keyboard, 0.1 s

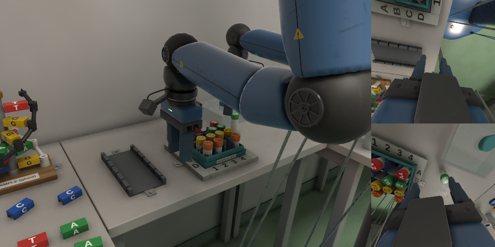R 159 348 889, 0 100 0, 39 0 92, 75. L -4 338 578, 0 100 0, 55 0 -84, 38. Base. Camera 452, 1 42 91, 100 -3 0

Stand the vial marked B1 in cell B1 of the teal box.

R> d6 f4 w9 e1
